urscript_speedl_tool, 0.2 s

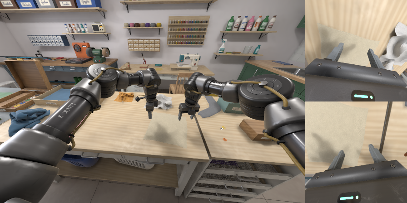R 221 478 498, 0 99 12, 99 -1 12, 74. L -9 478 549, 1 99 11, 17 -11 98, 74. Base. Camera 1451, 0 57 82, 100 0 0

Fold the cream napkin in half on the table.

speedl(in_tool([-0.008, 0.000, 0.028, 0.05, -0.07, -0.74]), a=5) # right
rq_move(80) # right
speedl(in_tool([-0.004, -0.004, 0.027, 0.07, -0.03, 0.03]), a=5) # left
rq_move(79) # left
set_base([0.000, 0.000, 0.00])
